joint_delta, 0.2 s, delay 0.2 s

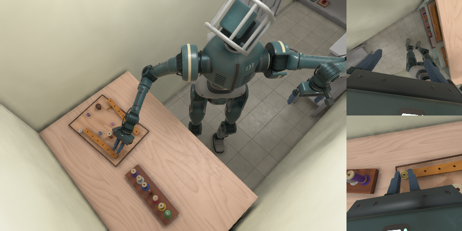R joints -29 37 32 103 19 -45 -146, 355 -621 82, 60 -49 -63, -63 -77 0, 20. L joints 127 68 -83 123 -54 115 -117, 289 279 455, 0 0 -100, 0 -100 0, 110. Torso joints 508. Base. Camera 828 -302 1421, -45 0 -89, 3 100 -1

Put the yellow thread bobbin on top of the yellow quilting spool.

R624524401546467389518496 B500500500
